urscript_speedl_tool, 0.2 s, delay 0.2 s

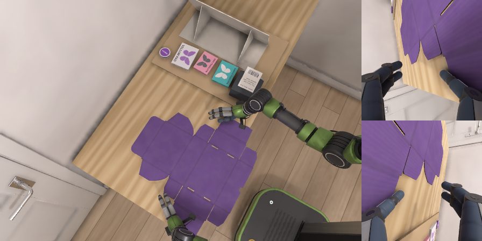R 158 1293 470, -86 51 -7, -51 -86 -4, 75, tips 0 -45 146, 12 48 147, -12 48 147. L -66 1293 93, -37 51 78, 22 86 -46, 76, tips 0 46 145, 12 -47 147, -12 -47 147. Base. Camera 2144, 0 94 33, 100 0 0

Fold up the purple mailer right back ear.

speedl(in_tool([-0.004, 0.020, -0.005, 0.00, 0.11, -0.07]), a=5) # right
rq_move(63) # right
set_thumb([0.000, -0.008, 0.000]) # right
set_index([0.000, 0.000, 0.000]) # right
set_middle([0.000, 0.000, 0.000]) # right
speedl(in_tool([0.001, -0.021, -0.002, 0.01, 0.10, 0.04]), a=5) # left
rq_move(70) # left
set_thumb([0.000, 0.000, 0.000]) # left
set_index([0.000, 0.000, 0.000]) # left
set_middle([0.000, 0.000, 0.000]) # left
set_base([0.000, 0.000, 0.00])
